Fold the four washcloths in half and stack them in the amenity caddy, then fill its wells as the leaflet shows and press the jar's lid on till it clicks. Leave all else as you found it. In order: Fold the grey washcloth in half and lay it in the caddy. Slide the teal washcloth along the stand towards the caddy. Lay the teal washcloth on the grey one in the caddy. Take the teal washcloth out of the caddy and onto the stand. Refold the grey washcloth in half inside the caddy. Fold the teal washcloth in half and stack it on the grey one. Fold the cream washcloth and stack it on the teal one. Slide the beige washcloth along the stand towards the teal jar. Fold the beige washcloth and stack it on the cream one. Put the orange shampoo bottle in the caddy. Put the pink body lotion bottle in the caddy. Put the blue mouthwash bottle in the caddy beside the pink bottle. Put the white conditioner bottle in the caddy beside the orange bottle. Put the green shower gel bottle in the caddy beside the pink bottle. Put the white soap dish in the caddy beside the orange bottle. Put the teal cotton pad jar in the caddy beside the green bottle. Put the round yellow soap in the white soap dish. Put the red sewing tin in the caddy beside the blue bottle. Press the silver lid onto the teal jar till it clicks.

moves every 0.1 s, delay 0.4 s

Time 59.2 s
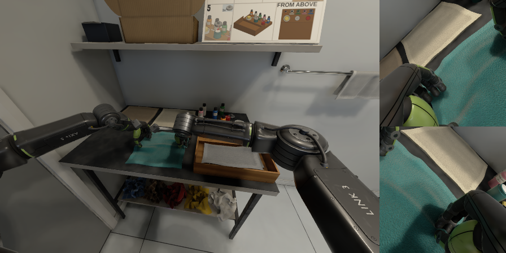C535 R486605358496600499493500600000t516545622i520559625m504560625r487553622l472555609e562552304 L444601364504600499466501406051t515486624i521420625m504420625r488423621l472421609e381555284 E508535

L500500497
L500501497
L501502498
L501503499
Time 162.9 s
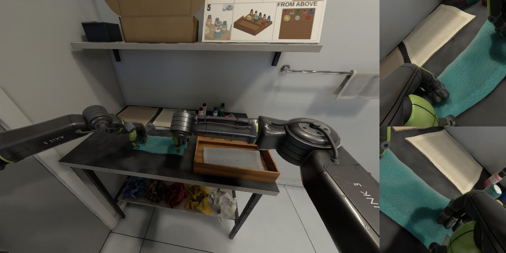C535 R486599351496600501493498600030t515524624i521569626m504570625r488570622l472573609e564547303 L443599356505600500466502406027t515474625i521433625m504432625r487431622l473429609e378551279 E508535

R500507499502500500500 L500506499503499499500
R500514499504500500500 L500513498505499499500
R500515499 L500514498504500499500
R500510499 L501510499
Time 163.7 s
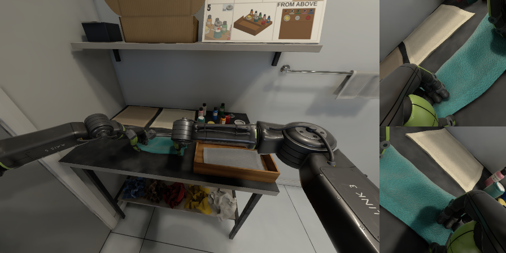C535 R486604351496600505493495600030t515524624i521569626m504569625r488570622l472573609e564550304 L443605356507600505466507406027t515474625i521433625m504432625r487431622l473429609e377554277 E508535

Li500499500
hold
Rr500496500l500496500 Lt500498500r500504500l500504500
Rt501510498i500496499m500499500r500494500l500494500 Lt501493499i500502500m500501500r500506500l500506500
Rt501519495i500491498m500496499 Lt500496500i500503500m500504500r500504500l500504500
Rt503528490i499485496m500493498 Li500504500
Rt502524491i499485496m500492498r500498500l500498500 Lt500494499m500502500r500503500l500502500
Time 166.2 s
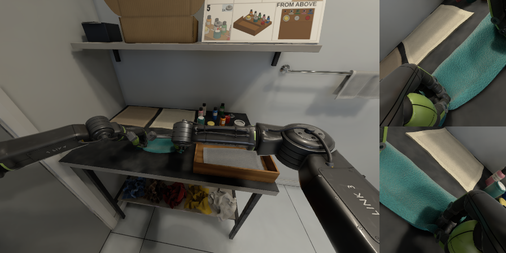C535 R486605352495600506493494600000t517545620i520561626m504558625r488556622l473557609e564551304 L443606357507600506466508406000t517448619i520441625m504444624r487443623l472443609e377554277 E508535

R501480503497500500500r500499500e498487499 L502480503498500501500t501485492i498516494
R501479504t500520491i498480493l500499500 L502479505498500501500m500505498l500501500
R502480505498500500500t500520490 L502480505498500501500r500501500
R502485504498500500500m501492497l500499500 L501484504498500501500i499517493
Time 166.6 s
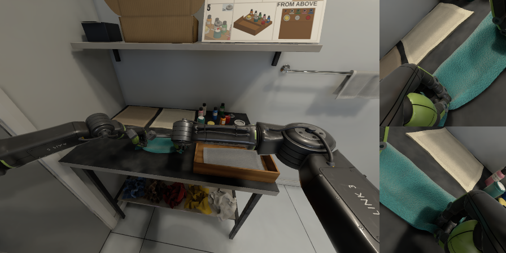C535 R486603351495600504493495600000t518545621i522561626m504558625r488554622l473556609e564549303 L443603357506600502466504406000t517448619i522442625m504445623r488446622l472444609e378553279 E508535

R501490502t500521490i497479492r500499500l500498500 L501490501t502484492m500505498l501501500
Rt500522489
Rm500492496 L501498499t502484491
R501499499m500492496r500499500 Lm501506498r500501500
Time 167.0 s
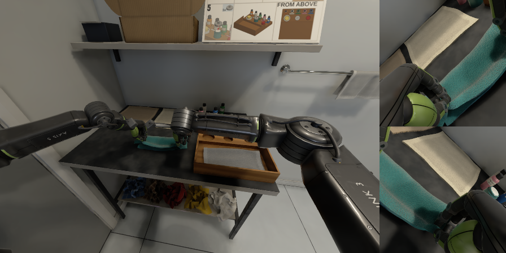C535 R486595353496600501493499600000t519545621i523561626m504557625r488553622l473555609e563545303 L443595359504600499466501406000t516448619i520442625m504446624r488447621l472445609e379550282 E508535

R501497500 L501497500i500518493
R502489503 L501489503
R502479507 L501479507l500501500
R502468510 L501468510t502483491
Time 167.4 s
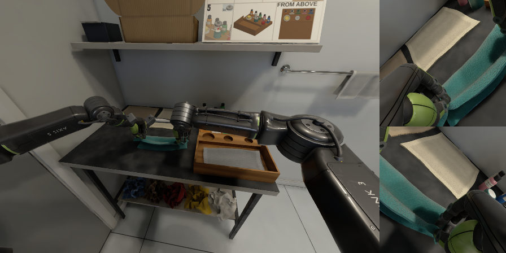C535 R486593353496600500493500600000t517545622i520561627m504557625r488552622l473553609e563544303 L443594359504600499466500406000t516448620i520442625m504446624r488448621l473446609e380550282 E508535

R504460510 L502461511
R506456507499500500500e495478496 L504456507
R507455504e496477495 L505455503
R507455501e497478494 L506455501t502483490r500501500
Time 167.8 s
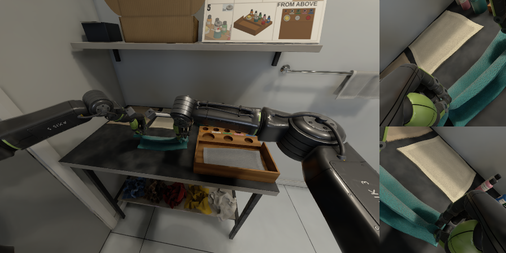C535 R487586357496600500493499600000t517545622i520561627m504556625r488551622l473553609e562541303 L443586362504600499466500406000t517448620i522443626m504446624r488449621l473447609e381548284 E508535

R509455499 L508455499m500506497
R511456499 L510456498
R513456498 L512456497
R516457493 L516457493
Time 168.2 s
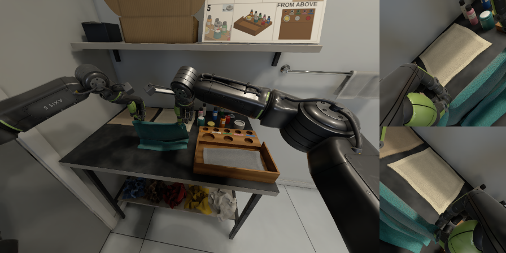C535 R489567359496600499493500600000t517545622i520561627m504556625r488551622l473553609e561532300 L445568365504600499466500406000t517448620i522442626m504446624r488449621l473447609e386541288 E508535

R520458487 L520458488e515477505
R525461483 L524462483500501500500
R527467480e522484488 L527468479
R529477480e526489489 L530477480500500500500
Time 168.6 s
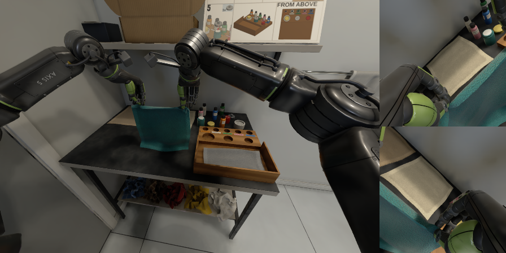C535 R494549358496600499493500600000t517545622i520561627m504556625r488551622l473553609e562524297 L450549364504600499466500406000t516447619i522442626m504448623r488450621l473447609e392533292 E508535

R531487481e530495489 L531487481
R535493481 L534493481
R538493480 L538493480
R541493479 L541494479t502488494i498516494m501503499
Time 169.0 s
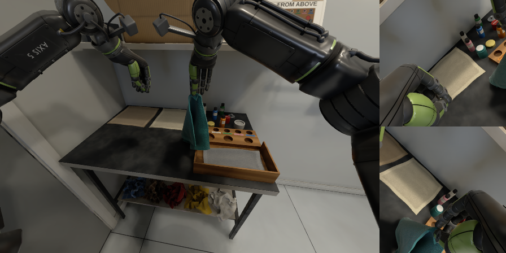C535 R505535351496600500493500600000t517545622i520561627m504556625r488551622l473553609e571517293 L461536357504600499466500406000t516447619i522442626m504449623r488450621l473447609e397525294 E508535

R543494479 L543495479t501496498i499511497m501501500
R543496479 L543495479t500504501i500506498m500498501
R543497479 L543496479t499510502i500503499m500497501
R542498480e534507477 L543498480e528485505
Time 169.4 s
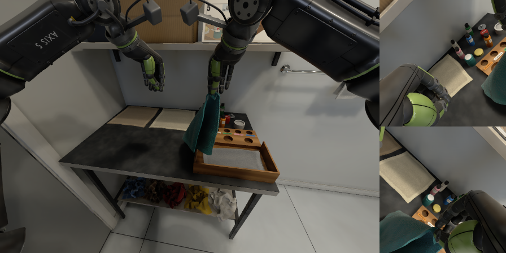C535 R521532343496600500493500600000t517545622i520561627m504556625r488551622l473553609e587518287 L477533349504600499466500406000t516447619i522442626m504449623r488450621l473447609e405520297 E508535

R541499481 L541500481t499507502i500502500e528485503
R540501481 L540501481
R538504481 L538504481t500505502i500503501m500503501
R535506483 L535506483i500504500m500504501
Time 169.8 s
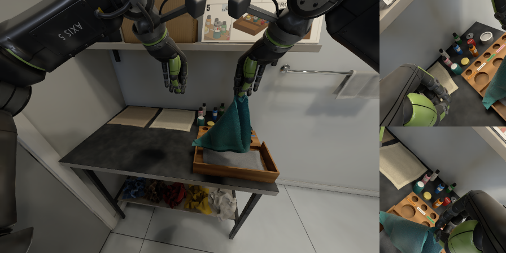C535 R539531334496600500493500600000t517545622i520561627m504556625r488551622l473553609e602521279 L495532341504600499466500406000t515454621i522443626m504447624r488450621l473447609e416513300 E508535

R530505486 L530506486t500502502
R522504489 L522504489i500503499
R515503492500500500500 L514503492t500499501
R506501495 L506501496t500496501i499502500
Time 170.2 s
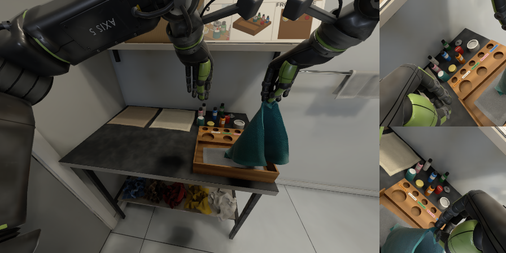C535 R556533327496600500493500600000t517545622i520561627m504556625r488551622l473553609e614527269 L512534333504600499466500406000t515460623i522446627m504448626r488450621l473447609e428509302 E508535

R501499498 Lt502489496i499508497m500503498
Lt503479491i498513495m500506497
Lt502488495i499507497m500503498
Lt502493497i500502499m500501499
